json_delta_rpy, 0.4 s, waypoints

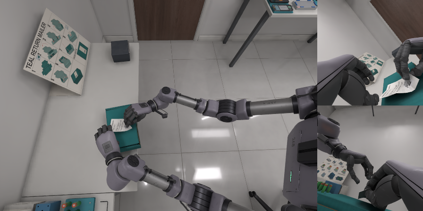R 707 68 909, 36 82 -45, 46 26 85, 0, tips 15 44 122, 21 52 124, 5 51 124, -11 48 120, -30 55 109. L 750 145 946, 44 -37 -82, -63 52 -57, 30, tips 15 -24 124, 22 -69 125, 5 -69 125, -13 -70 121, -33 -70 109. Base. Camera 500 231 1667, 13 -38 -91, -92 -39 3

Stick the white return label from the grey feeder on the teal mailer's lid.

{"right": {"position": {"x": -5.4, "y": -4.0, "z": -17.4}, "rotation": {"roll": -0.1, "pitch": 0.1, "yaw": 0.1}, "grip": 0.01, "thumb": {"thumb_x": 6.5, "thumb_y": 24.0, "thumb_z": -12.5}, "index": {"index_x": -2.0, "index_y": -23.0, "index_z": -13.5}, "middle": {"middle_x": 0.0, "middle_y": -9.8, "middle_z": -5.4}, "ring": {"ring_x": -0.1, "ring_y": -0.7, "ring_z": -0.8}, "little": {"little_x": -0.6, "little_y": 0.0, "little_z": 0.1}}, "left": {"position": {"x": 13.8, "y": -17.9, "z": -19.5}, "rotation": {"roll": 0.0, "pitch": 0.0, "yaw": 0.7}, "thumb": {"thumb_x": -0.1, "thumb_y": 0.1, "thumb_z": 0.4}, "index": {"index_x": 0.1, "index_y": 0.0, "index_z": 0.4}, "middle": {"middle_x": 0.0, "middle_y": -0.1, "middle_z": 0.4}, "ring": {"ring_x": -0.3, "ring_y": 0.1, "ring_z": 0.0}, "little": {"little_x": -0.2, "little_y": 0.2, "little_z": 0.0}}, "base": {"forward": 0.1, "left": 0.0, "turn_left": 0.0}}
